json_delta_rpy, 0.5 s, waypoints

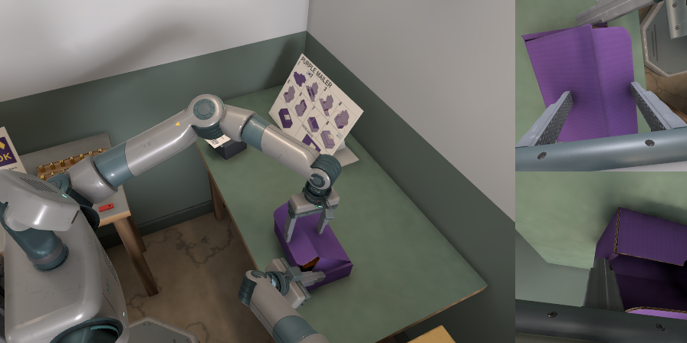R 650 -133 88, 82 8 -57, -10 99 0, 0. L 657 -16 149, -12 2 -99, -99 7 12, 96. Base. Camera 275 -547 1118, 27 62 -74, 91 -41 -1

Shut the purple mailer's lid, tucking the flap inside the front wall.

{"right": {"position": {"x": 0.4, "y": 0.0, "z": -5.1}, "rotation": {"roll": -0.1, "pitch": 0.6, "yaw": 0.0}}, "left": {"position": {"x": 0.0, "y": 0.5, "z": -19.8}, "rotation": {"roll": -1.6, "pitch": -16.7, "yaw": 0.4}, "grip": 0.62}, "base": {"forward": -0.1, "left": 0.0, "turn_left": 0.0}}
